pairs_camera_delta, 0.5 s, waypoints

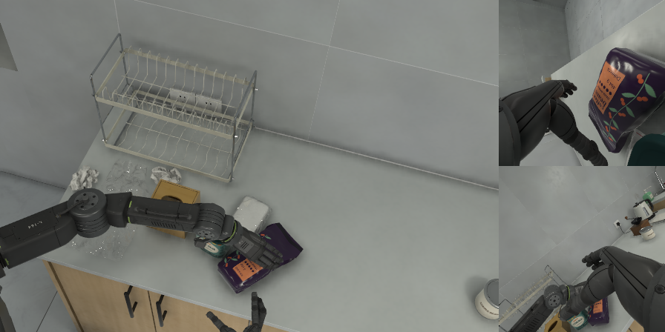R -33 290 1225, -38 -68 63, 92 -34 20, 81, tips 13 -10 103, 18 89 104, 3 90 105, -11 90 102, -24 88 86. L 26 214 1562, 38 3 92, -65 -70 29, 81, tips 13 26 94, 17 -104 95, 3 -104 96, -11 -105 93, -24 -97 79. Camera 1492, 6 -58 -81

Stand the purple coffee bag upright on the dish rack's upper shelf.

R: position x=+0 y=+0 z=+0 rotation rx=+0.0 ry=+0.1 rz=-0.1 | L: position x=+2 y=+27 z=+52 rotation rx=-2.5 ry=-2.7 rz=+1.2 thumb thumb_x=+0 thumb_y=-6 thumb_z=+4 index index_x=+0 index_y=+4 index_z=+3 middle middle_x=+0 middle_y=+3 middle_z=+2 ring ring_x=+0 ring_y=+5 ring_z=+4 little little_x=+0 little_y=+0 little_z=+0
